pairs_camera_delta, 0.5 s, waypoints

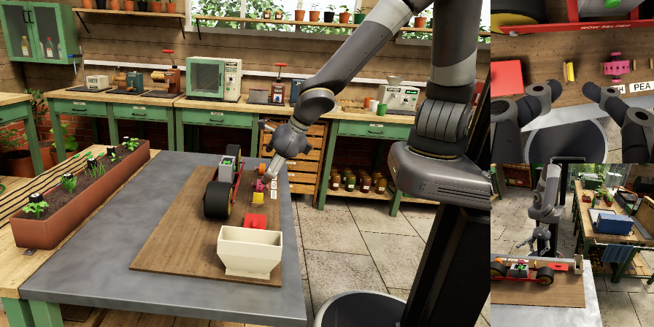R 71 32 928, -41 74 53, 25 -47 85, 24, tips 0 -24 176, 30 124 158, 0 23 178, -30 124 158. Camera 500, 6 -93 -37

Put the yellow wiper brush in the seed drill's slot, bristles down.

position x=+1 y=+10 z=+4 rotation rx=+0.5 ry=-4.2 rz=-2.3 grip=-1 thumb thumb_x=+0 thumb_y=+0 thumb_z=+0 index index_x=+0 index_y=+1 index_z=+0 middle middle_x=+0 middle_y=+0 middle_z=+0 ring ring_x=+0 ring_y=+1 ring_z=+0
